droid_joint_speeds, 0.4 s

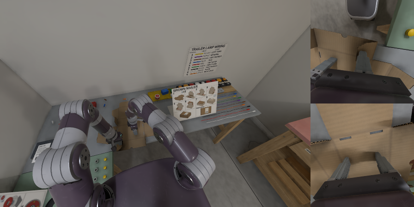R joints -25 67 10 74 0 28 -59, 485 6 15, 0 0 -100, -99 11 0, 76. L joints -4 36 40 95 44 12 -45, 388 132 49, -1 -14 -99, 11 98 -14, 0. Torso joints 836. Base. Camera 14 -22 849, 63 -19 -76, -29 -96 0

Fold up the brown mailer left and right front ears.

[0.00, 0.00, 0.00, 0.00, 0.00, 0.00, 0.00, 0.19, -0.06, 0.09, 0.25, -0.31, 0.26, 0.01, -0.20, 1.00, 0.000, 0.000, 0.000, 0.000]
